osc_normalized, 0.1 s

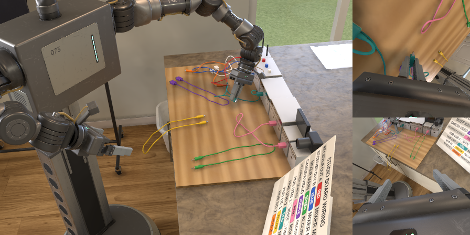R 432 -143 358, 5 75 -66, 100 -6 0, 110. L 367 580 55, -5 -53 -85, -23 -82 53, 11. Base. Camera 1078 -602 1028, -52 59 -62, 77 63 -6

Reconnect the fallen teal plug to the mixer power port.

[0.000, 0.000, 0.000, 0.000, 0.000, 0.000, -1.00, 0.001, 0.002, 0.000, -0.101, 0.031, 0.013, 0.86, 0.000, 0.000, 0.000]
